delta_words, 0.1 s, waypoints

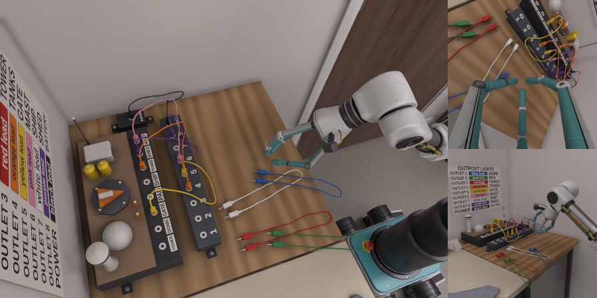R 153 690 394, -64 77 -3, -46 -35 82, 20, tips 0 -17 200, 14 8 199, -14 8 200. Base. Camera 802, 4 86 51, 100 -5 0

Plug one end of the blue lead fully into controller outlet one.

R right 6 down 72 away 1 tipnear 2 cw 3 tipright 1 open 1t500500500i500500500m500500500 B500500500
